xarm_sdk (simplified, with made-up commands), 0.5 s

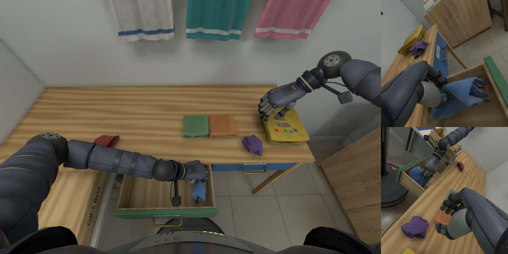R 490 -300 1014, 0 0 -100, -15 99 0, 28, tips 15 25 124, 21 68 125, 4 69 125, -12 68 122, -28 71 109. L 327 -38 788, 3 -13 -99, -27 95 -14, 6, tips 14 -34 124, 21 -56 125, 4 -54 127, -12 -48 122, -28 -50 109. Base. Head 0 54. Camera 123 0 1464, 58 0 -81, 0 -100 0
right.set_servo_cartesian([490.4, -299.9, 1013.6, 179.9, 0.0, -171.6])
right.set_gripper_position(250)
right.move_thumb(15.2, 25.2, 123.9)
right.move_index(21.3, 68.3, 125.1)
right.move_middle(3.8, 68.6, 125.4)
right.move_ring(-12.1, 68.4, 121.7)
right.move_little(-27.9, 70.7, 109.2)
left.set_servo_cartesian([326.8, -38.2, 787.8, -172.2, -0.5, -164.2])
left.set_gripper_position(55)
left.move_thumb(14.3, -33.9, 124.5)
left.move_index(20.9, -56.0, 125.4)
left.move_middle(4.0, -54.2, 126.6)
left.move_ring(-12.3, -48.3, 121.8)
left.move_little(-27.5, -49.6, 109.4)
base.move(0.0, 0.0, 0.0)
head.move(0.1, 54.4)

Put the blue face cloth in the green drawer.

right.set_servo_cartesian([490.2, -299.8, 1013.7, 180.0, 0.0, -171.6])
right.set_gripper_position(254)
right.move_thumb(15.2, 25.3, 123.9)
right.move_middle(3.8, 68.5, 124.8)
right.move_ring(-12.1, 67.8, 121.1)
right.move_little(-28.1, 70.4, 108.9)
left.set_servo_cartesian([327.0, -32.0, 761.6, -172.1, 0.0, -164.2])
left.set_gripper_position(2)
left.move_thumb(18.8, -66.0, 110.3)
left.move_index(20.0, -40.2, 118.4)
left.move_middle(4.7, -42.7, 121.2)
left.move_ring(-13.0, -47.7, 122.0)
